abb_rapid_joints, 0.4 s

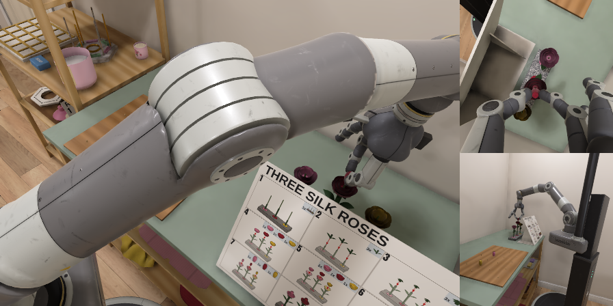R joints 17 46 26 62 -41 100 -76, 703 -1 241, -15 15 -98, 65 76 2, 12, tips 0 -20 176, 30 97 176, 0 15 177, -30 103 173. Torso joints 766. Camera 268 -271 764, 31 60 -74, 91 -42 3
MoveAbsJ [17.5,46.2,26.5,62.3,-40.5,100.2,-75.8], vmax, fine, tool0;
g_MoveTo 11.7;
Set_thumb [0.0,-20.2,175.6];
Set_index [30.3,96.9,175.9];
Set_middle [0.0,14.7,177.5];
Set_ring [-30.3,103.0,173.4];
Set_torso [766.0];

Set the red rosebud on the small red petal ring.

MoveAbsJ [17.5,46.3,26.4,62.8,-40.4,99.3,-75.3], vmax, fine, tool0;
g_MoveTo 0.0;
Set_thumb [0.0,-11.9,172.8];
Set_index [30.3,97.2,175.8];
Set_middle [0.0,2.2,172.4];
Set_ring [-30.3,108.9,169.3];
